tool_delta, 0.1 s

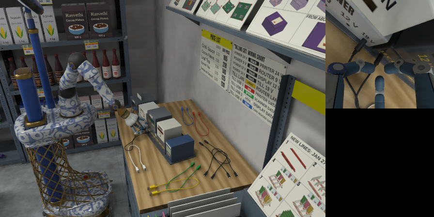R -138 882 1399, 64 76 10, 51 -32 -80, 20, tips 0 -18 133, 15 9 132, -15 9 133. Base. Camera 1790, -1 46 89, 100 2 0

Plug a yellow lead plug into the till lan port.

R502505480503494499499t500501500i500500500m500500500 B500500500
